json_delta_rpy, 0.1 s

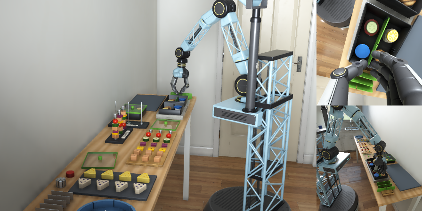R 616 -23 981, 5 6 -100, 68 73 8, 8, tips 0 -17 176, 30 15 178, 0 15 178, -30 15 178. Base. Camera -1100 2314 1688, 61 -75 -27, -77 -63 0

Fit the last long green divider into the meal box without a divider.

{"arm": {"position": {"x": 9.3, "y": -14.1, "z": -0.7}, "rotation": {"roll": 0.3, "pitch": -0.3, "yaw": 7.3}, "grip": 0.06}}
